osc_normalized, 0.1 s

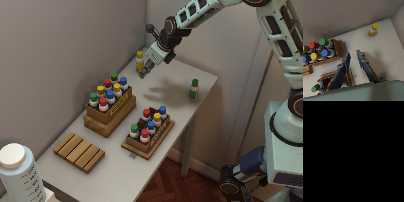R 532 -243 148, 39 -17 -91, -42 -91 0, 27. Camera 373 817 1153, 8 -67 -74, -99 -15 3

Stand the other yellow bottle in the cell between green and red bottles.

[0.023, -0.079, 0.001, -0.002, -0.011, -0.105, 0.61]
